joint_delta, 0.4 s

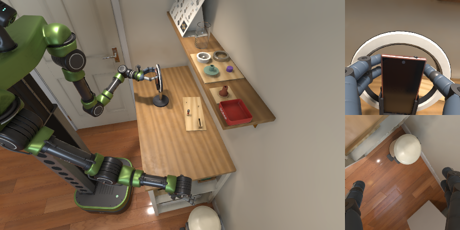R joints 6 40 50 8 -111 12, 690 -276 865, 30 -4 -95, 90 -31 29, 126, tips 0 -75 146, 12 74 147, -12 74 147. L joints 61 -6 117 89 -86 21, 477 499 1119, 97 26 0, 26 -97 0, 65, tips 0 42 145, 12 -40 146, -12 -40 146. Torso joints 665. Base. Camera 639 -552 1917, -2 64 -77, 100 5 1

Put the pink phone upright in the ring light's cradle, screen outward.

R500500501500499500500 L502500502500498503501t500502500i500499500m500498500 B500500500
